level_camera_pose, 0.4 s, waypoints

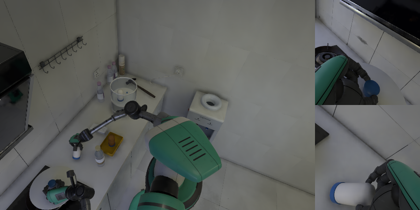R -425 1275 743, 1 100 0, -93 1 36, 28, tips 15 16 125, 15 74 125, 7 45 65, -10 41 58, -22 41 53. L -401 1020 386, -51 58 64, 78 1 62, 18, tips 15 -24 124, 15 -69 125, 6 -45 63, -10 -43 56, -22 -42 51. Base. Camera 1366, 8 73 68, 99 -11 0
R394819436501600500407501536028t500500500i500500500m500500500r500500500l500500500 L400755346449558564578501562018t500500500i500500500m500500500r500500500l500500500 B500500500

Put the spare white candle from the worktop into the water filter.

R391820428501600500407501536013t501508499i501493499r500501499 L400755347449558564578501562002t502482495i502517495l501500500
